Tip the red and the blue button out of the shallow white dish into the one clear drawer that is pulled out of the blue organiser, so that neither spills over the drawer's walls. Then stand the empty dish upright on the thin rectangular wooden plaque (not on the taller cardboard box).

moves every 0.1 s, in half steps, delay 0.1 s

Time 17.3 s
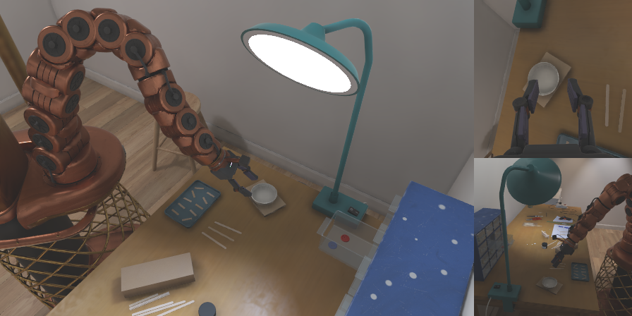C545 R502700422563578499465527410049e437601444

R496476499500500500538
hold
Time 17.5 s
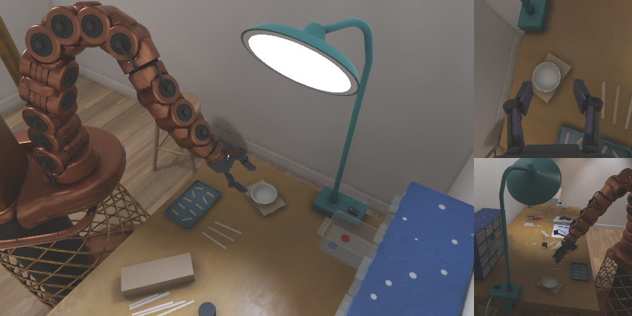C545 R500695422563578499465527410067e433596441

hold
hold
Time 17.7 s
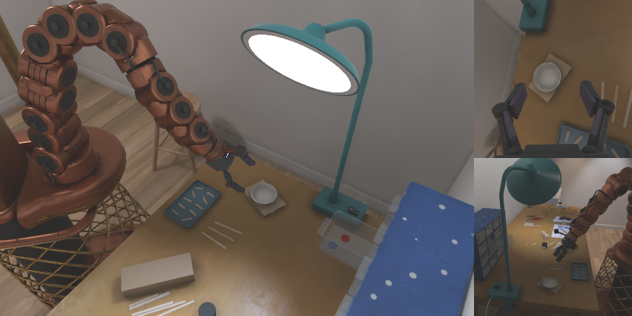C545 R500694422563578499465527410084e432594440

hold
hold
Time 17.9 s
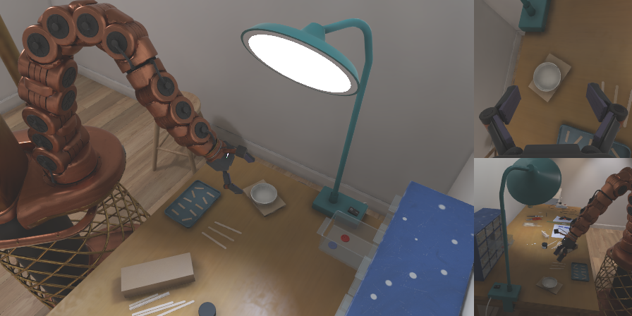C545 R500694422562578499465527410096e432595440

hold
hold
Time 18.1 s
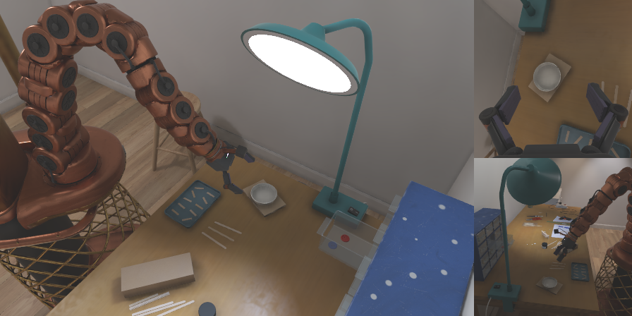C545 R500694422562578499465527410096e432595440

hold
hold
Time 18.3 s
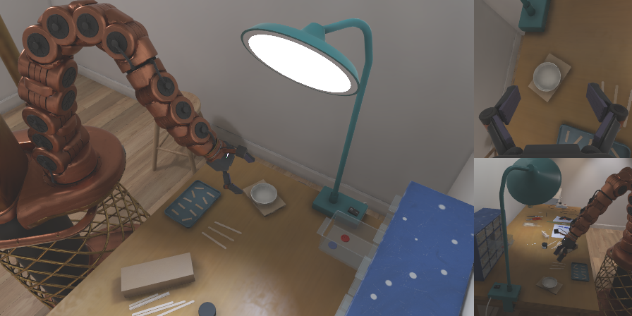C545 R500694422562578499465527410096e432595440

hold
hold
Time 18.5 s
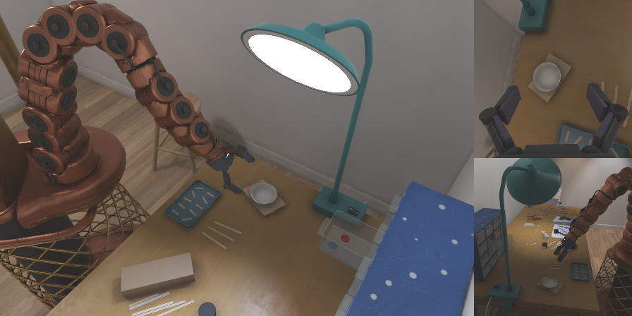C545 R500694422562578499465527410096e432595440

hold
hold
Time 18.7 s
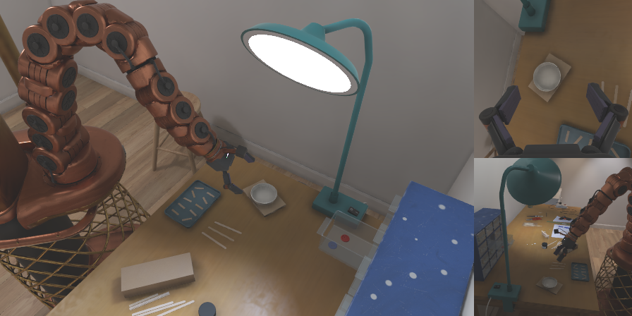C545 R500694422562578499465527410096e432595440

done
